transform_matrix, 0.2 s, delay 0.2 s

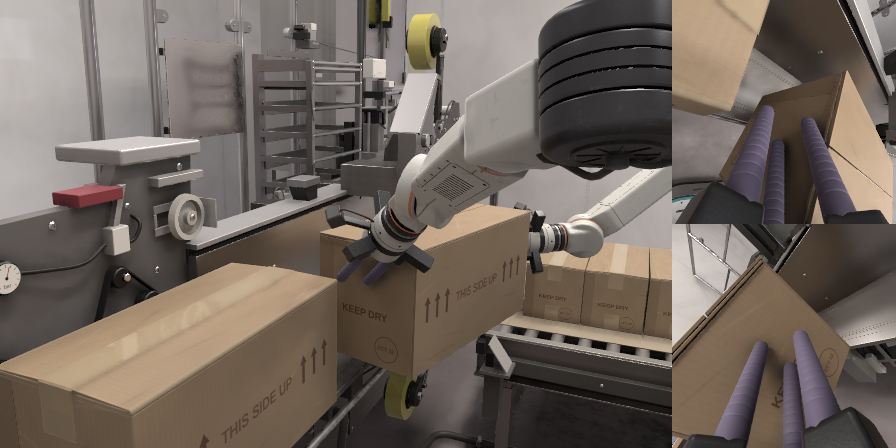R 573 -323 158, 81 59 -3, 59 -81 -3, 37. L 679 140 209, 63 -40 -66, 37 -60 71, 39. Camera 280 1019 513, 43 -87 -23, -90 -44 0
right matrix: 0.038 0.585 0.810 0.573 -0.009 -0.810 0.586 -0.323 0.999 -0.030 -0.026 0.158; gripper: 0.037
left matrix: 0.680 0.367 0.635 0.679 0.696 -0.595 -0.401 0.140 0.231 0.715 -0.660 0.209; gripper: 0.039

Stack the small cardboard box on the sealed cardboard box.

right matrix: 0.017 0.622 0.783 0.568 -0.007 -0.783 0.622 -0.301 1.000 -0.016 -0.009 0.197; gripper: 0.041
left matrix: 0.716 0.343 0.608 0.668 0.672 -0.576 -0.466 0.133 0.191 0.742 -0.643 0.244; gripper: 0.041
